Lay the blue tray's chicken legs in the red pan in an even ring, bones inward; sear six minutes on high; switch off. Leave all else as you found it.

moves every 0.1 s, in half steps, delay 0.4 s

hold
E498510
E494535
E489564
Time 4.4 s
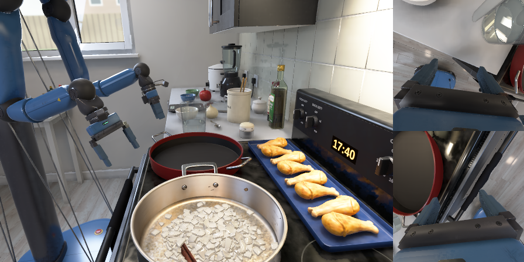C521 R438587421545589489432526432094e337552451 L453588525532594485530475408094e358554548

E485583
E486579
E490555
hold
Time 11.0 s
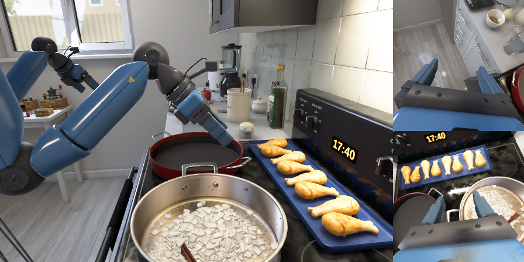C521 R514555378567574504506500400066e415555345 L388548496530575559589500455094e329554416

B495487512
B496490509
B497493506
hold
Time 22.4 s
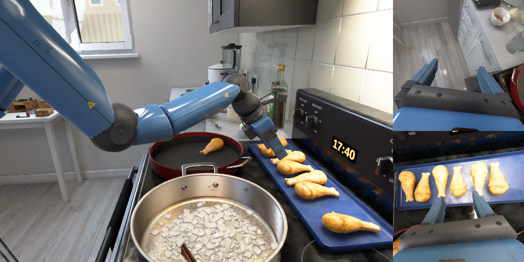C521 R555580408555583509517500401064e457541359 L384548486525575562593500462094e333554400

R520532504
R518526503
R514522501
R513518499
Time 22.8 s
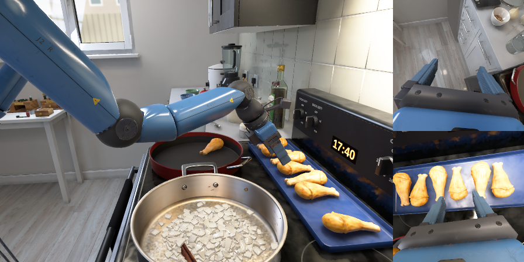C521 R559586409555583509515500401064e459539360 L385548486525575562593500462094e333554400

R513520499
R514520501
hold
R503504499
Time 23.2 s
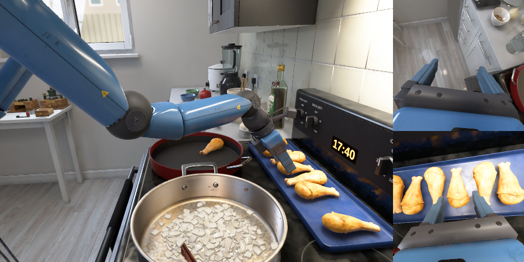C521 R563592410555583508515500401064e464536362 L385548486525575562593500462094e333554400

hold
R498498499500500500496
hold
hold
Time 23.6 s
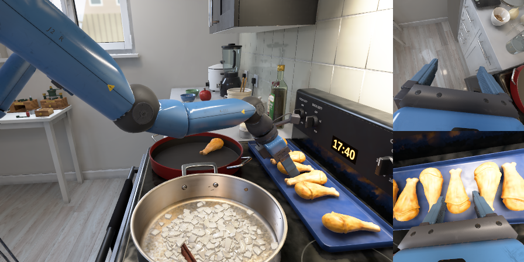C521 R566596410555583508515500401064e467533363 L385548486525575562593500462094e333554400

hold
hold
R500500500500500500496
hold
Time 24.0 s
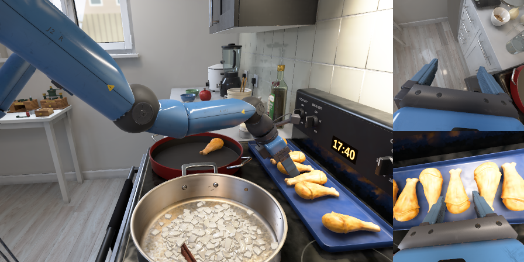C521 R566596410555583508515500401064e466533363 L384548486525575562593500462094e333554400

R500498500500500500496
hold
hold
R500498500500500500496
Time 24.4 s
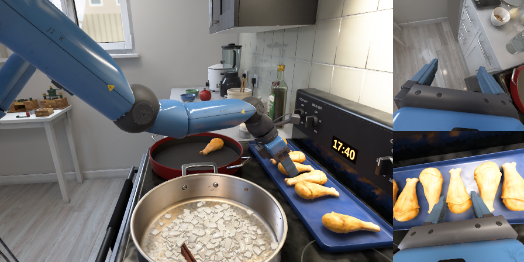C521 R566596410555583508515500401057e466533363 L385548486525575562593500462094e333554400

hold
R500496500
R498484499500500500506
R496468499
R492452499
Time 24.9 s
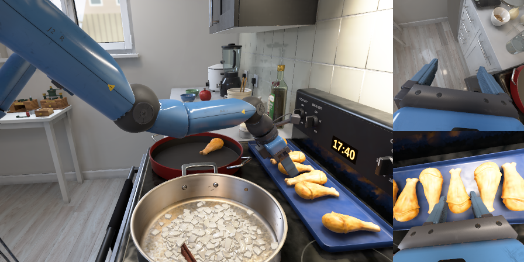C521 R566596410555583508515500401054e467533363 L385548486525575562593500462094e333554400

R490440498
R493446497
R494460498
R496480499
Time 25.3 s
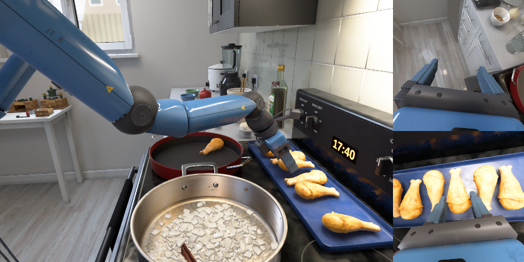C521 R565592410555583508515500401054e466534363 L385548486525575562593500462094e333554400

hold
hold
R478496513499508502500
R449492525500516506500
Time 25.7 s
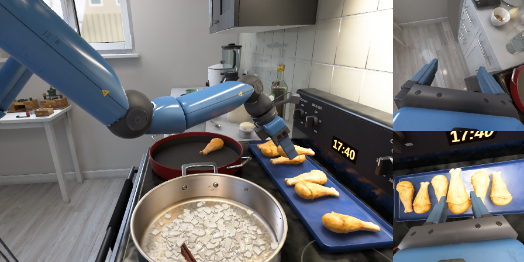C521 R564581409555583508515500401054e464536362 L384548486525575562593500462094e333554400

R425490537499520508500
R412488545498524510500
R404488546500528511500
R404492546500528511500
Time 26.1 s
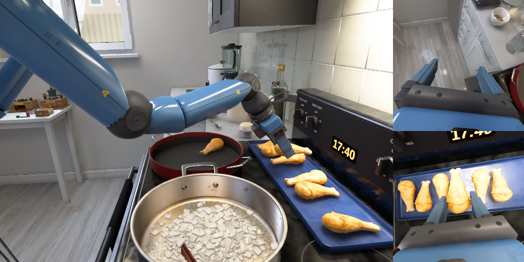C521 R560581411554584506511500401054e463536362 L385548486525575562593500462094e333554400

R404494548502526512500
R403494550502528512500
R402498547501528513500
R402498547504528512500
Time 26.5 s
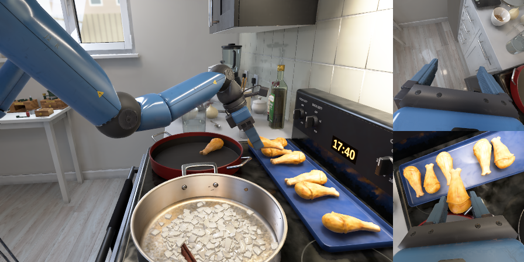C521 R541579421548588496492500400054e456538368 L384548486525575562593500462094e333554400

R403498550504528512500
R403498550504526512500
R403500550505526510500
R403504550505528510500
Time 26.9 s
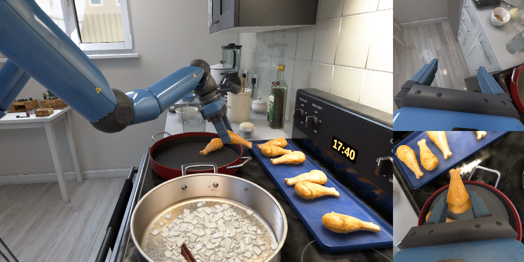C521 R520578431539592488471500404054e450537374 L385548486525575562593500462094e333554400

R405504551506528511500
R405508551507526509500
R411522547507524509500
R424536539505520509500
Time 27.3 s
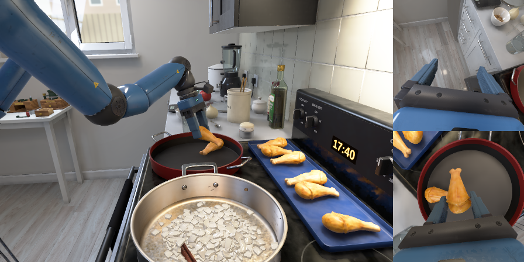C521 R498578442528595484452500412054e444535381 L385548486525575562593500462094e333554400

R450554528504512506500
R476566516
R493560508
R499544502501500498510
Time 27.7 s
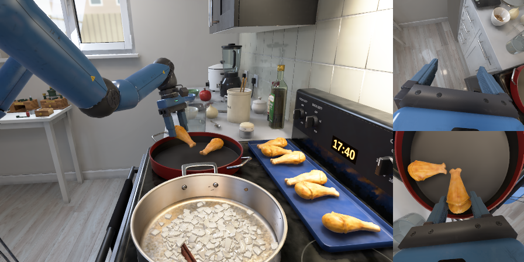C521 R478582453519597484436500423054e439532388 L384548486525575562593500462094e333554400

R501522498501500498509
hold
hold
hold
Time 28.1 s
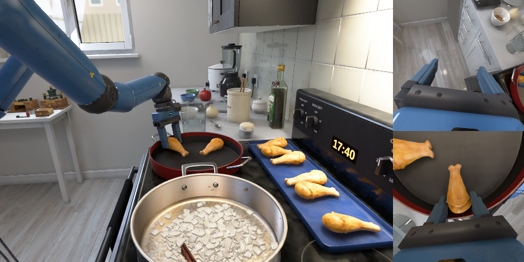C521 R473595457516597484433499426054e437530390 L385548486525575562593500462094e333554400

R500500500
hold
hold
hold
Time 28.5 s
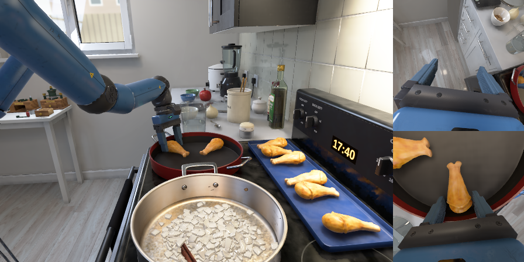C521 R473597456517597485433500426063e437530390 L384548486525575562593500462094e333554400

R504472495
R511448487498500499500
R532448467497492497500
R555458447494484493500
R571474429493480491500
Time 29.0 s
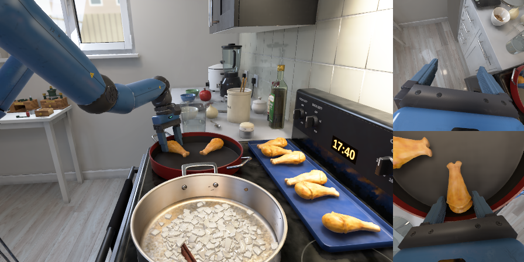C521 R473597456517597485433500425063e437530390 L385548486525575562593500462094e333554400

R579486426493478491500
R579492424493478491500
R579490424494478489500
R579488426494478489500
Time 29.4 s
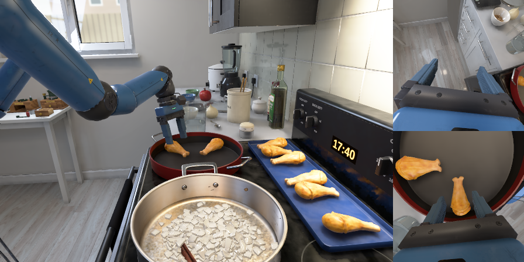C521 R480586450521596484438500422063e438534385 L384548486525575561593500462094e333554400

R577486425495478490500
R577486425495478490500
R579486426496478488500
R578486427496478488500
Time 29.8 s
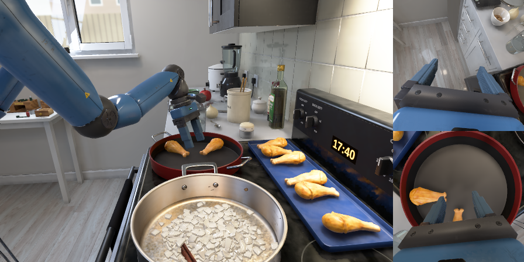C521 R497584433530594484452500412063e440541374 L385548486525575562593500462094e333554400

R576488427496478488500
R578492427496478488500
R578496427498478488500
R578496427498476488500
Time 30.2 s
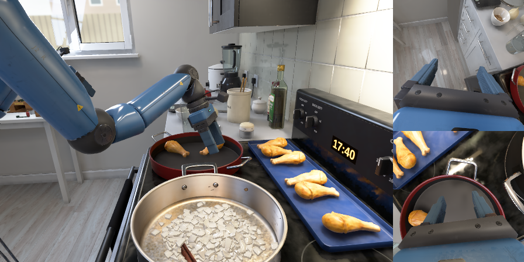C521 R515581417540591487468501405063e442545364 L384548486525575562593500462094e333554400

R576500427498476488500
R576502427498478488500
R575506430498478488500
R562506441500482489500
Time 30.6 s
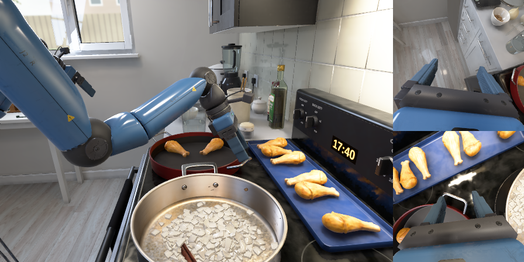C521 R532579401549587493484501401063e444548355 L385548486525575562593500462094e333554400

R548504454501486492500
R525502475
hold
hold
